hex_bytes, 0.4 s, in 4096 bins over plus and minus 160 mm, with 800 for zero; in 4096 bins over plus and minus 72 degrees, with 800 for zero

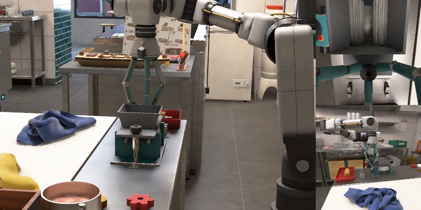R -31 350 1468, 0 100 0, -81 0 59, 23, tips 0 -18 198, 15 10 199, -16 10 198. Base. Camera 1309, 0 23 97, 100 -2 0

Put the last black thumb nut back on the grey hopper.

7FF807838800800800F3080077F8298BD86A84D75286A843800800800
